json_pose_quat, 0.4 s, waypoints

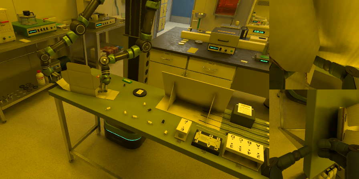R 577 -332 864, -15 60 -78, -18 76 62, 11, tips 0 -15 129, 12 13 130, -12 13 131. L 520 29 870, 54 -20 -82, -4 96 -27, 0, tips 0 5 128, 12 -9 130, -12 -9 129. Base. Camera 1391 813 1608, -75 -41 -52, -50 87 4
{"right": {"position": [0.577, -0.332, 0.864], "rotation": [0.039, 0.109, -0.938, -0.326], "gripper": 0.011, "thumb": [0.000, -0.015, 0.129], "index": [0.012, 0.013, 0.130], "middle": [-0.012, 0.013, 0.131]}, "left": {"position": [0.520, 0.029, 0.870], "rotation": [0.275, -0.056, 0.952, -0.124], "gripper": 0.000, "thumb": [0.000, 0.005, 0.128], "index": [0.012, -0.009, 0.130], "middle": [-0.012, -0.009, 0.129]}, "base": [0.000, 0.000, 0.000]}

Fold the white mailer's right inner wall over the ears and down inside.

{"right": {"position": [0.569, -0.307, 0.881], "rotation": [0.039, 0.108, -0.939, -0.325], "gripper": 0.017, "thumb": [0.000, -0.020, 0.129], "index": [0.012, 0.019, 0.130], "middle": [-0.012, 0.019, 0.130]}, "left": {"position": [0.520, 0.029, 0.864], "rotation": [0.270, -0.056, 0.953, -0.126], "thumb": [0.000, 0.002, 0.128], "index": [0.012, 0.003, 0.120], "middle": [-0.012, 0.001, 0.124]}, "base": [0.000, 0.000, -0.001]}
